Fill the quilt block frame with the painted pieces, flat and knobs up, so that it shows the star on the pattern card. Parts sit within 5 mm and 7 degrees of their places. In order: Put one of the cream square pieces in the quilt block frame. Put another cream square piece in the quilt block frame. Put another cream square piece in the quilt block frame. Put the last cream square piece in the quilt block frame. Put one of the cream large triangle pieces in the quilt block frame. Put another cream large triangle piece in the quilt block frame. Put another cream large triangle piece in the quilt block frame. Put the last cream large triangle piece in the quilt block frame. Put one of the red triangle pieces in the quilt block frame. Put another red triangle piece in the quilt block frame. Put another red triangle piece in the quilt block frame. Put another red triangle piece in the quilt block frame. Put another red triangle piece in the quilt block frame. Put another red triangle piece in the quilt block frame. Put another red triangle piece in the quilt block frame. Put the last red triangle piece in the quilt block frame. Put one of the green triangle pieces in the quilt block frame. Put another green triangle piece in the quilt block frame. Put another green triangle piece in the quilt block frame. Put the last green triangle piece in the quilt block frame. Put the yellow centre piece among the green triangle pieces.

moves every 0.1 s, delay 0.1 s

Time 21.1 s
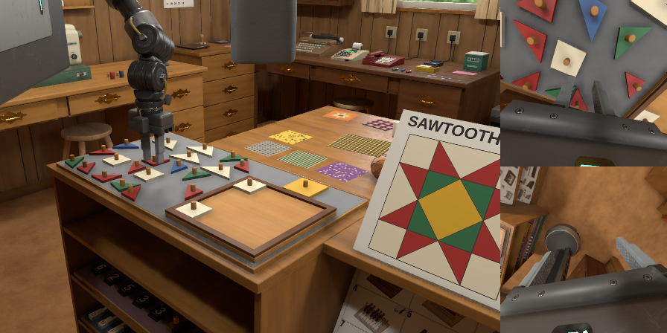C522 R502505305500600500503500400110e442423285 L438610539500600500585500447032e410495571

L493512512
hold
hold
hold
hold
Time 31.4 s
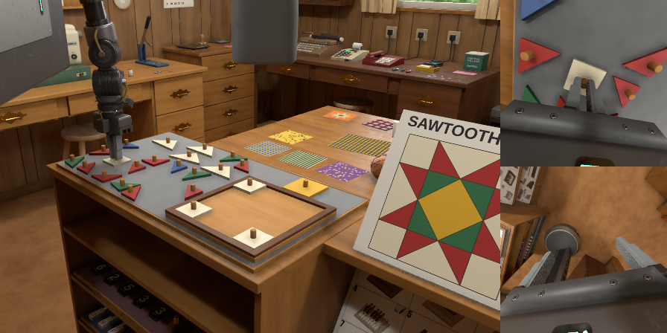C522 R502505304500600500503500400110e442423285 L405621572500600500583500444011e398489570

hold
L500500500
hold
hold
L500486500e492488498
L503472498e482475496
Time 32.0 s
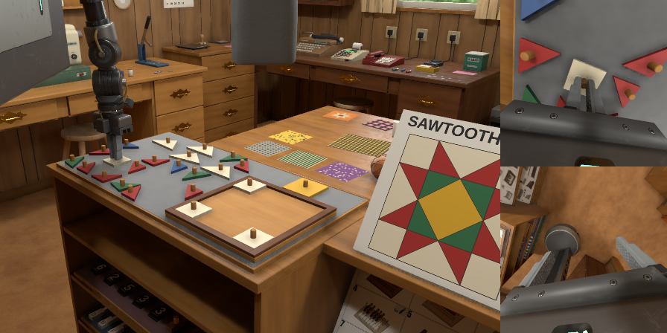C522 R502505305500600500503500400110e442423285 L405621572500600500583500444011e398489570

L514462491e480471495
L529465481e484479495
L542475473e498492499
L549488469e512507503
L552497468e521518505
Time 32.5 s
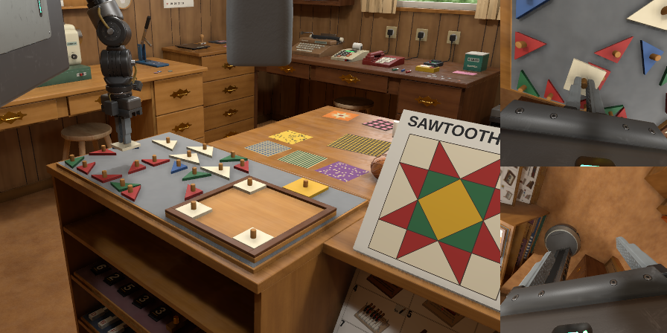C522 R502505304500600500503500400110e442424286 L417607564500600501583500444011e391480568

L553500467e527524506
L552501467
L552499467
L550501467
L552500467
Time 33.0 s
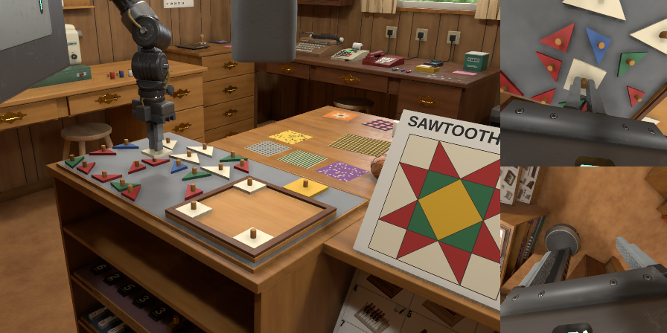C522 R502505305500600500503500400110e443423285 L441607549500600500583500444011e404490571

L552500467
L551500468
L551500468
L552500467
L551500467
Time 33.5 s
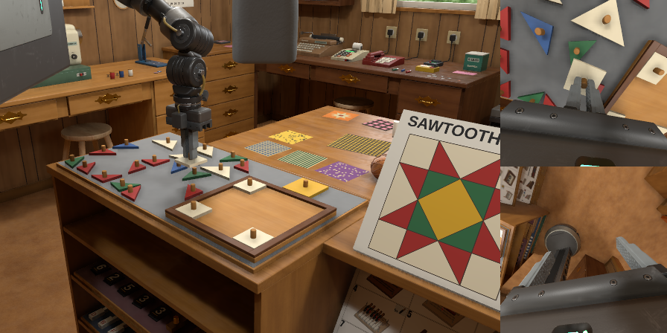C522 R502505305500600500503500400110e443423285 L466607533500600500583500444011e426503568

L551500467
L551500467e554513477
L552500467
L551499468
L551499467
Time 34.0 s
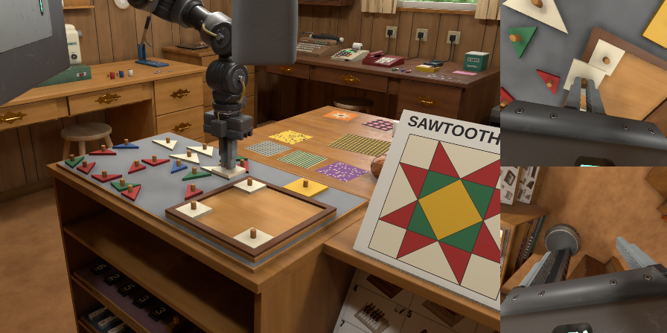C522 R502505305500600500503500400110e442423285 L491607517500600500583500444011e451511558

L551499467
L551500467
L551500467e544500461
L551501467e542499458
L550501468e539498456
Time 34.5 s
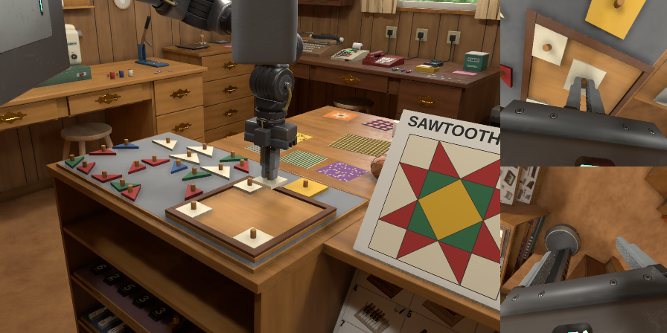C522 R502505305500600500503500400110e442423285 L515607502499600500583500444011e473515541

L546504470
L537508477
L525512485
L512509493
hold
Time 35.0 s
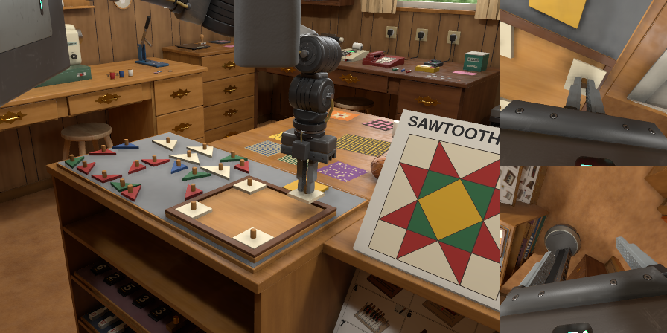C522 R503505304500600500503500400110e442423285 L533610490500600500583501444011e488516522

hold
L499500501
hold
L500505500
L500513500
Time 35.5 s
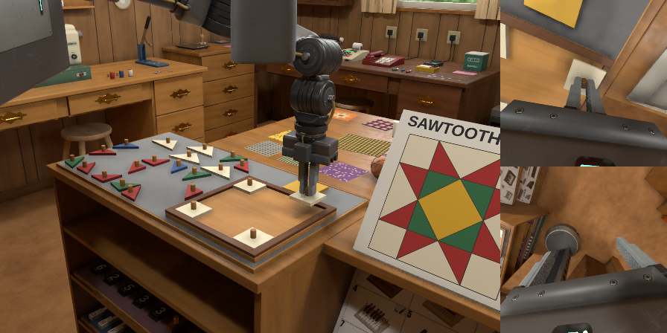C522 R502505305500600500503500400110e442423285 L534611490500600500583500444011e488516521

L499518500
L500517500
L501513500
L502508500
L502504500
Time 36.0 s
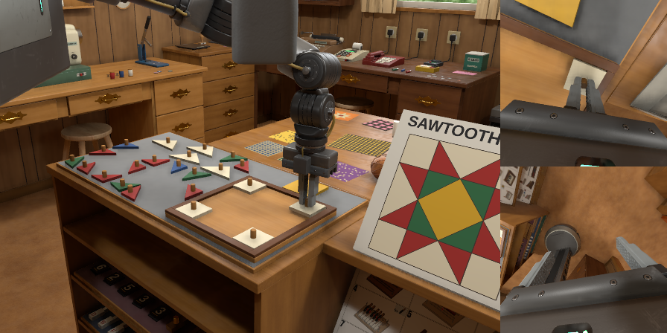C522 R502505305500600500503500400110e442423285 L534618490500600500583500444011e488520518

hold
L500501500500500500515
L500501500500500500512
hold
hold
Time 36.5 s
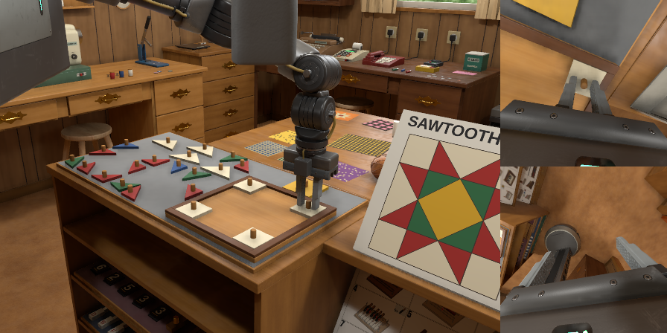C522 R502505305500600500503500400110e442423285 L534619490500600500583500444026e488521517

hold
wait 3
L500486500
L498474502500501500500
L490472512500506500500
L478484524500512500509
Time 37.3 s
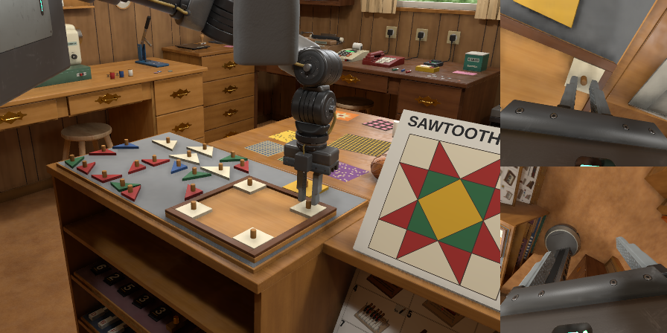C522 R503505305500600500503500400110e442423285 L534614490500600500582500443023e488518519

L469493536500517500500
L463497544499520500500
L460500546499520501500
L459500547500520501500
L459500546500520501500
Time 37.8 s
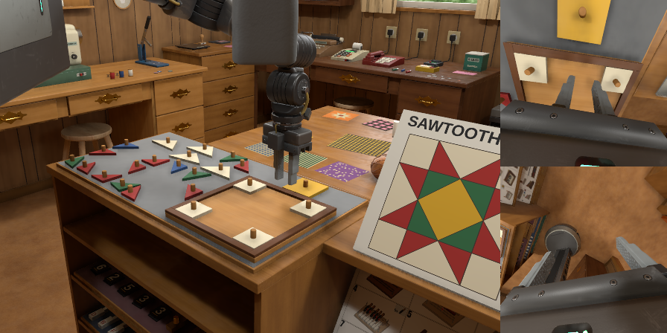C522 R502505305500600500503500400110e442423285 L520610507500600500565500424032e476513538

L460499546500520500500
L459500546500520500500e459486534
L459500546500520500500
L460500546500520500500
L459500546500521500500
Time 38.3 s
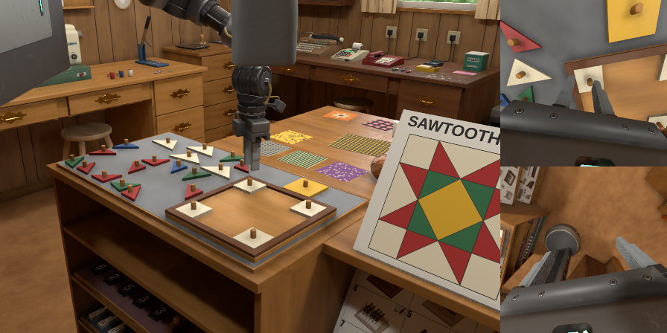C522 R502505305500600500503500400110e442424285 L501610529500600500536500407032e457508556

L460500546500521500500
L460500546500520500500
L460500547500520500500
L459500546500520500500
L459499546500521501500
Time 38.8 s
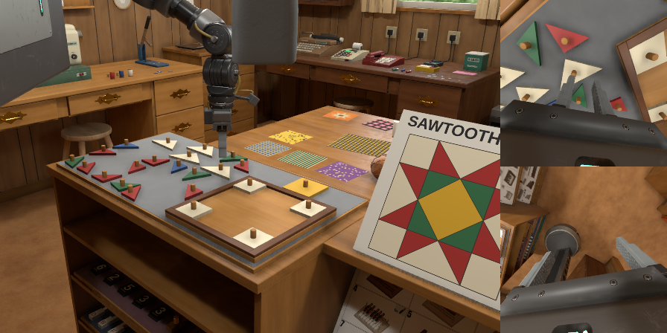C522 R502505305500600500503500400110e442423286 L482610551500600500503500400032e436503566

L460500546500520500500
L460502546500520500500
L461505544500520500500
L470510535500518500500
L481514522500514500500
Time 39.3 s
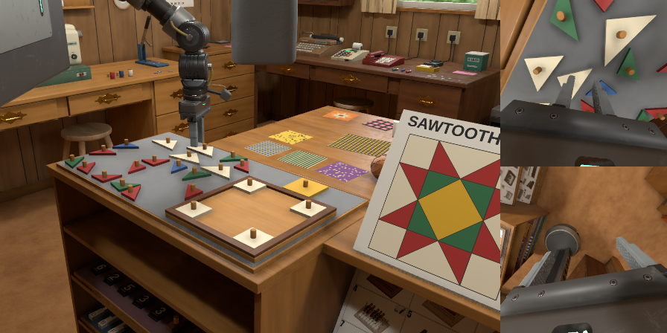C522 R502505305500600500503500400110e442423286 L462611573500600500469500405032e418498570

L492512510500508500500
L497506503
hold
hold
hold
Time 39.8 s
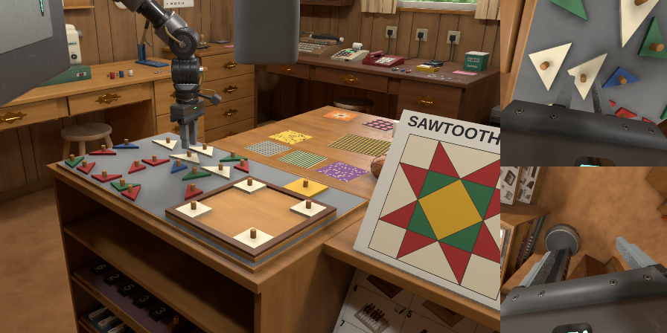C522 R503505305500600500503500400110e442423286 L457615579500600500457500410032e417499570

hold
L499509501
L499518501
L498519500
L500513500500500500468
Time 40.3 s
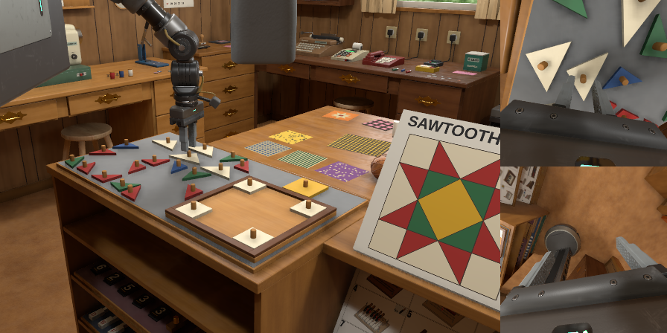C522 R502505305500600500503500400110e442423286 L457618579500600500457500410032e419500570

L500507500
hold
hold
hold
L500501500
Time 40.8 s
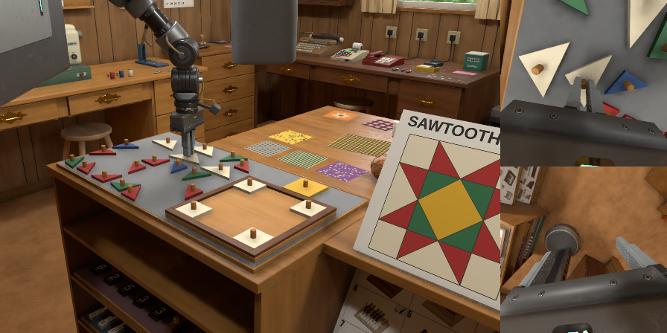C522 R502505304500600500503500400110e442423286 L457621579500600500457500410011e421502569

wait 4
L500491500
L500482500500497500500
L501475499500491500500
L503475496500484500500
L506478492500480500500
L511482488500478500500
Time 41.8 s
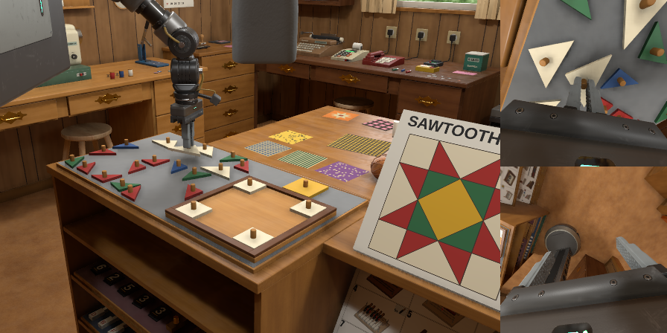C522 R502505305500600500503500400110e442423286 L457614579500600500467500406011e416498570

L514486485500478500500
L515490483500479500500
L516494481500479500500
L516496480500479500500
L517497480500478500500
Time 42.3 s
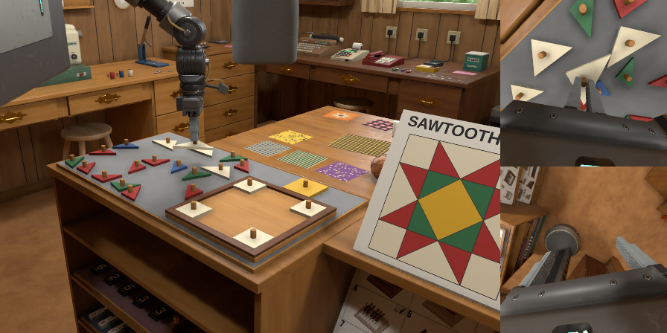C522 R502505305500600500503500400110e442423286 L463607571500600500502500400010e417497570

L516499480500479500500
L516500481500479500500e517502498
L516500480500479500500
L517499481500478500500
L516500480500478500500
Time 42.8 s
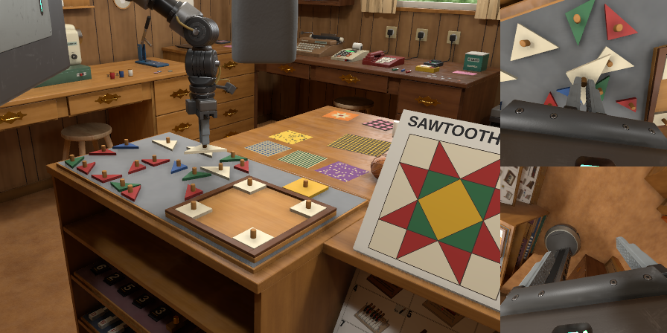C522 R502505305500600500503500400110e442423285 L471607562500600500537500407010e424498569

L517500480500478500500
L517500480500479500500
L516500481500479500500
L516500481499479500500
L516500481499478500500
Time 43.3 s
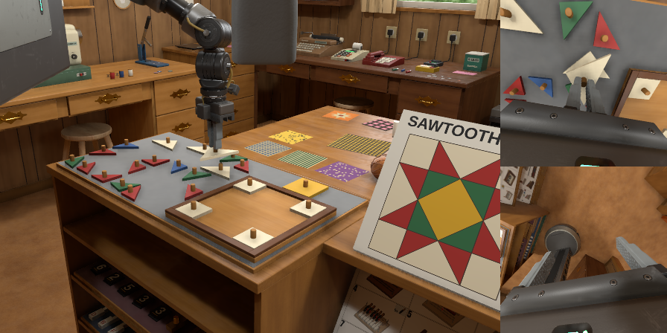C522 R502505305500600500503500400110e442423285 L479607553500600500567500426010e432501567

L517500481500479500500
L517500480500479500500
L516500480500479500500
L516499481500478500500
L517499481500478500500e520503492
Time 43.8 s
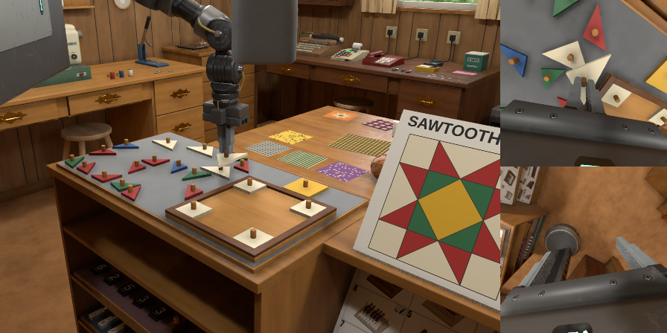C522 R502505305500600500503500400110e442423285 L487607543500600500589500454010e440504564

L516500481500478501500e521504491
L517500480500479500500e522503490
L517500480500479500500e520505490
L517500481500479500500
L516500481500479500500
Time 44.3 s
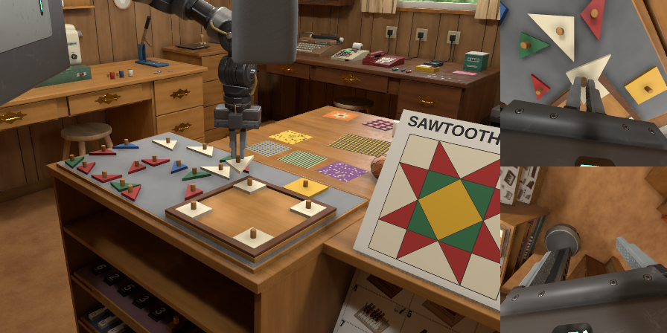C522 R502505305500600500503500400110e442423285 L495607534500600500599500489010e450506560

L516500480500478500500
L516500480500478500500
L516500481500479500500
L517499480500479500500
L516500481500479500500
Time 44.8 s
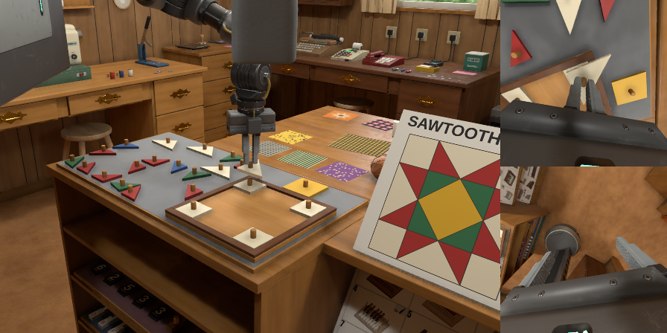C522 R502505305500600500503500400110e442423285 L503607525500600500597500525010e458509555

L517500481500478500500
L516500481500479500500
L516500481500479500500
L516501480500479500500
L516503481500479500500
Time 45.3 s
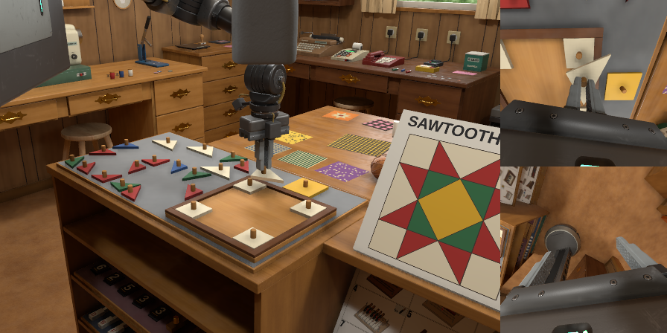C522 R502505305500600500503500400110e442423285 L511607515500600500582500557010e467512548

L516504481500479500500
L514508483500482500500
L512511486500486500500
L507509491500492499500
hold
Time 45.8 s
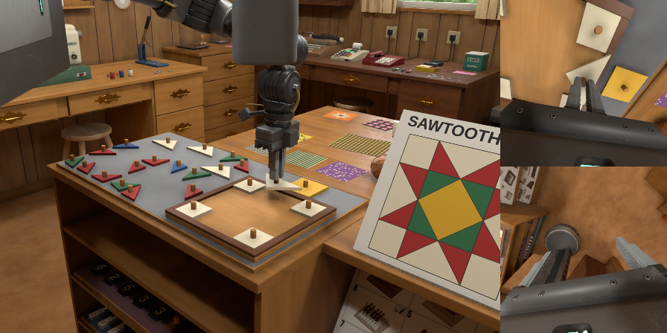C522 R502505304500600500503500400110e442423285 L518610507499600500560501580010e474517540

hold
L500499501500500500500
hold
hold
L500505500500499500500e503498498
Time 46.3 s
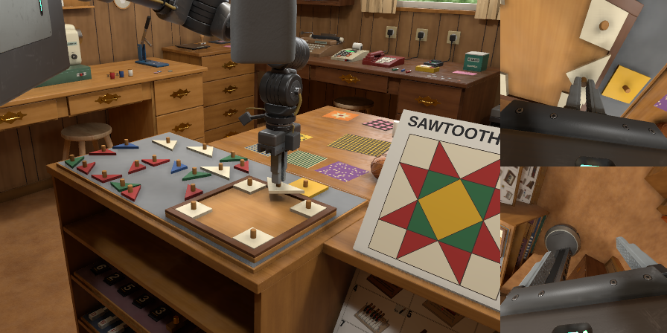C522 R502505305500600500503500400110e442423285 L518611506500600500558500582010e474517539

L501510501e502502497
L500513501500499500500
L500513501
L500510502
L501506502
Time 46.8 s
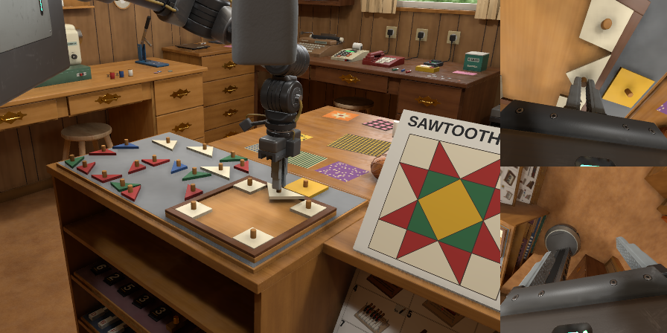C522 R502505305500600500503500400110e442423285 L519615506500600500557500582010e475519538

L500503501
L500501500500500500515
L500501500500500500513
hold
hold
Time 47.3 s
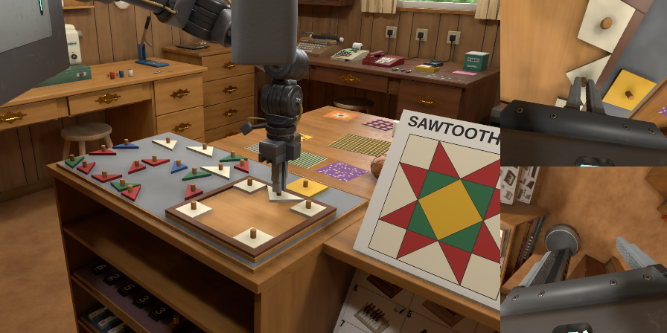C522 R502505304500600500503500400110e442423285 L519617507500600500557500582015e475520538

hold
hold
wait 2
L500490500
L498481502
L491479513500501500500
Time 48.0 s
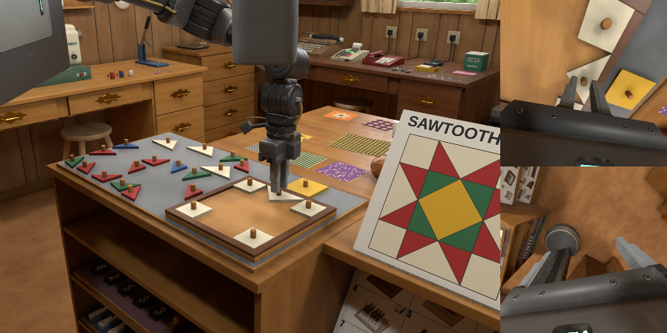C522 R502505305500600500503500400110e442423285 L519615507500600500557500582023e475520538

L479486525500503500509
L470492538500504500500
L464497545500505500500
L461499549500505500500
L460500549500506500500
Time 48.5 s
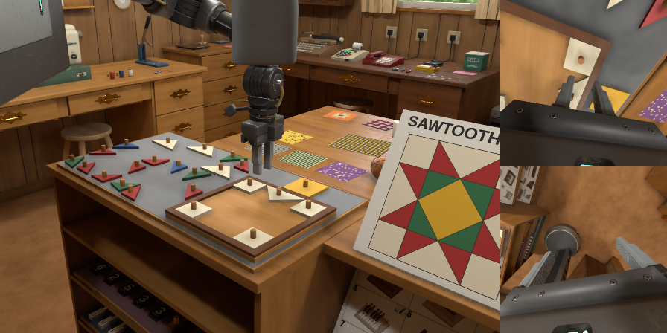C522 R502505305500600500503500400110e442423285 L507610522500600500561500579032e464514549

L461500548500505500500
L461500548500505501500e459484524
L460500548500505501500
L461500548500505500500
L461500549500505500500
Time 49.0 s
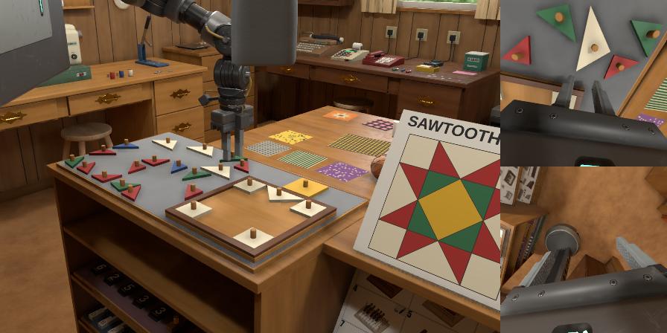C522 R502505304500600500503500400110e442424285 L489610545500600500568500573032e443508563

L460500550500505500500
L461499548500505500500
L461500548500505500500
L461500549500506500500
L461500549500506500500
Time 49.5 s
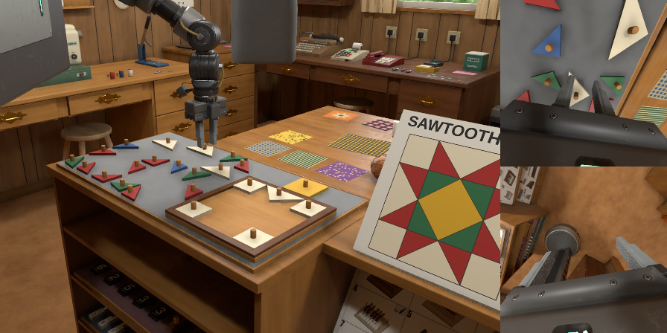C522 R502505305500600500503500400110e442424286 L470610568500600500574500567032e424501569

L461499549500505500500
L461499549500505500500
L461500548501505500500
L460500548501505500500
L461502548500505500500
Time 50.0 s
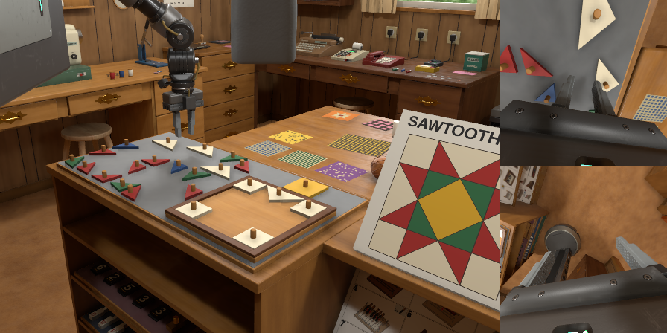C522 R502505305500600500503500400110e442424286 L451610592499600500580500560032e413497570

L463504546500505500500
L471511536500504500500
L481515523501504500500
L491512511
hold
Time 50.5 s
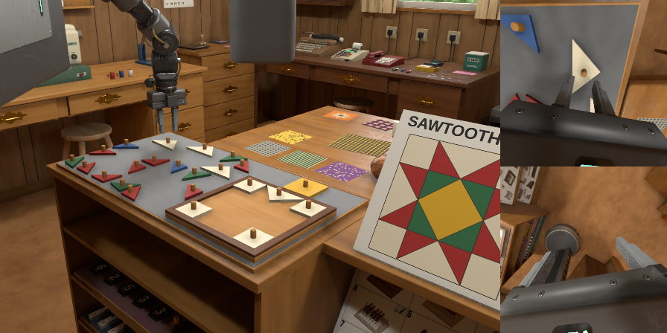C522 R502505305500600500503500400110e442424286 L437615610499600500584501554032e414500570

hold
hold
hold
L500510500
L500518501
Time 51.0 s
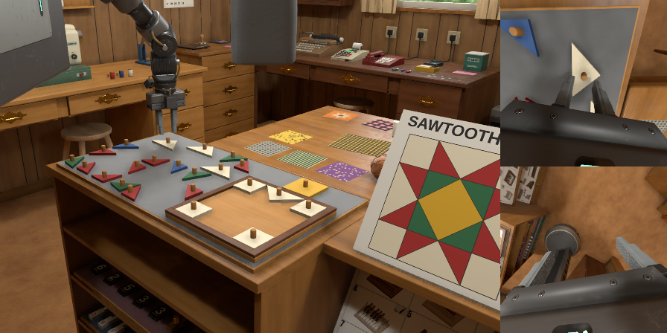C522 R502505304500600500503500400110e442424286 L437614610500600500584500554032e414500570

L500520500
L500513501500500500468
L500507500
L500503500
hold
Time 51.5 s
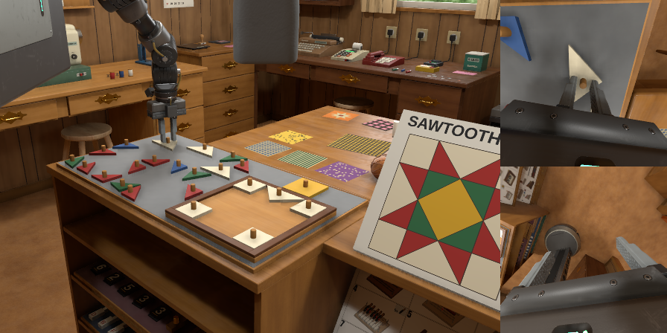C522 R502505305500600500503500400110e442424286 L437621610500600500584500554017e417505569

hold
hold
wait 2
L500486499
L502472497500502500500
L507462485500509499500
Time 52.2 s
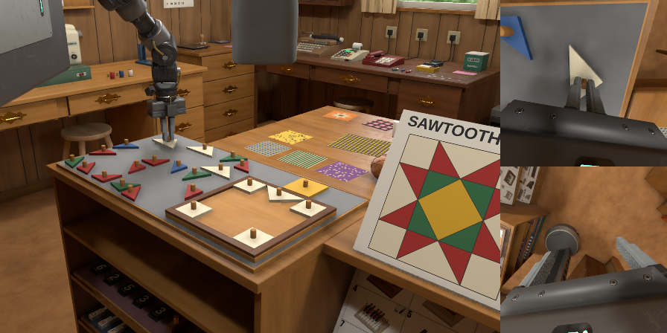C522 R502505305500600500503500400110e442424286 L437619610500600500584500554011e417505569

L514464469500516500500
L520475456500521500500
L524487450499521500500
L525497446499521500500
L526499446499521500500
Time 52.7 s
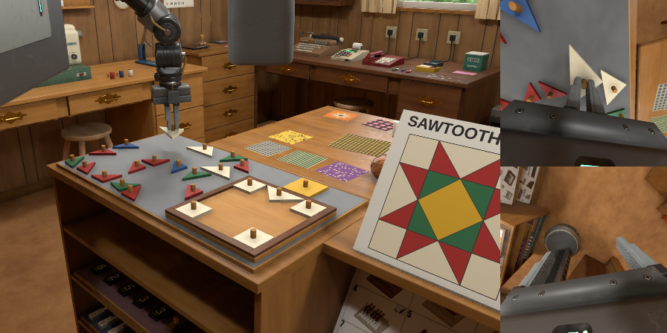C522 R502505304500600500503500400110e442423286 L445606593500600501596500528011e407492571

L526501446499521500500
L526500445499521500500
L525500445500521500500
L525500446500521500500
L525500446500521500500
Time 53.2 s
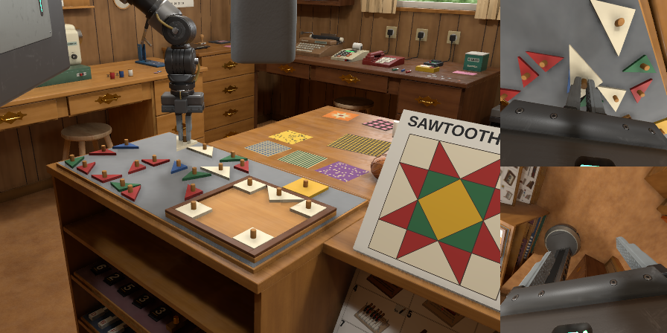C522 R502505305500600500503500400110e442423286 L457606567500600500600500493011e411494571

L526500446500521501500e531515497
L526500446500521500500e535513495
L526500446500521500500e540515492
L525500446499521500500
L525500445499521501500
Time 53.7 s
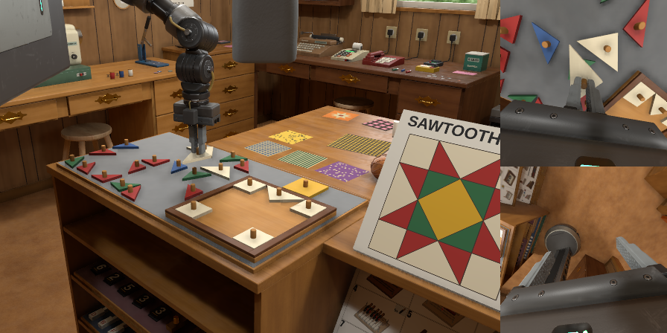C522 R502505305500600500503500400110e442423285 L469607541500600500591500460011e425501569

L525500446500521500500
L525501446500521500500
L525502447500521500500
L524504449500521500500
L519508460500518500500
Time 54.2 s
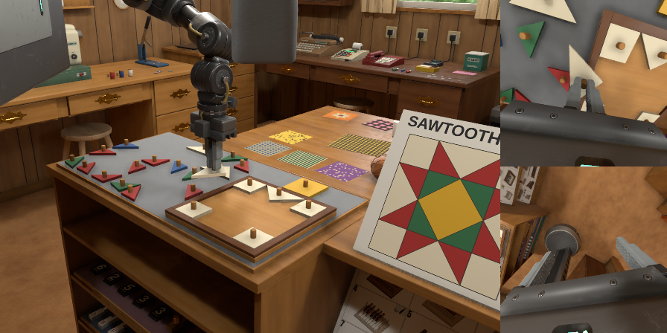C522 R502505305500600500503500400110e442423285 L481607515500600500572500430011e447510560

L512512474500514500500
L505510488500508500500
hold
L500500500
hold
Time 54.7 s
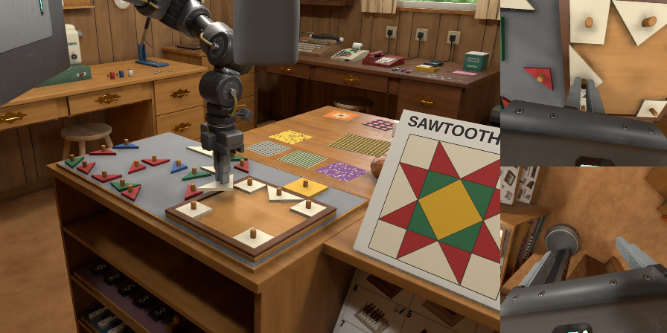C522 R502505305500600500503500400110e442423285 L485611506500600500559500420011e458516553

hold
L500508499
L499516499
L498519499
L499516500
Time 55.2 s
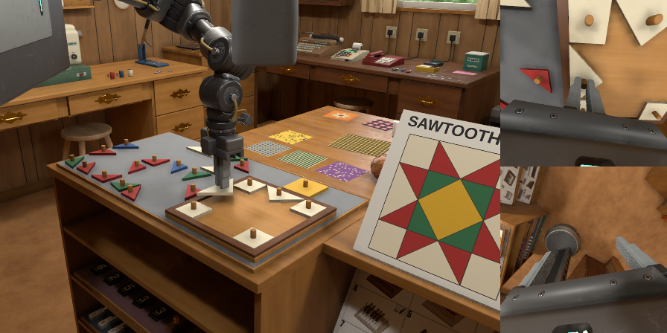C522 R502505304500600500503500400110e442423285 L485614505500600500559500420011e458517552

L499510501
L499506501
L499502501
L499501500500500500514
L500501500500500500512
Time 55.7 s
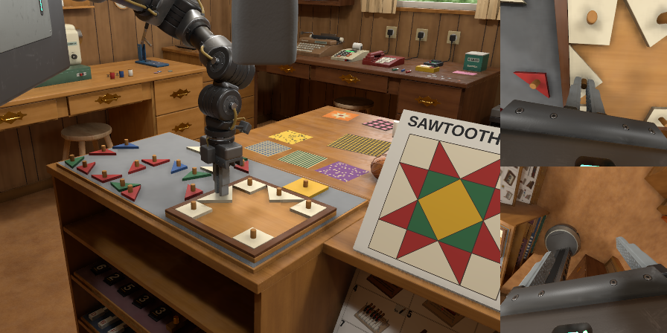C522 R502505304500600500503500400110e442423285 L485618506500600500559500420011e457520552

hold
hold
hold
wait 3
L500486500e502489503
L499475503
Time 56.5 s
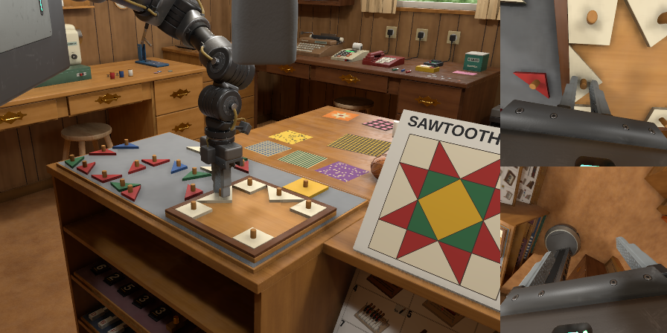C522 R502505305500600500503500400110e442423285 L485618506500600500559500420023e457520552

L499473516500501500500
L497484531500501500509
L497493548500501500500
L497497558500501500500
L496499562500502500500
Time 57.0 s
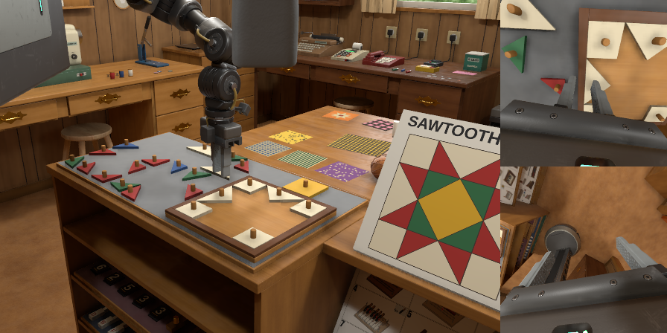C522 R502505304500600500503500400110e442423285 L484610519500600500558500419032e451512558

L496500563500502500500
L496502562500502500500
L497505559
L497510546500501500500
L498515530
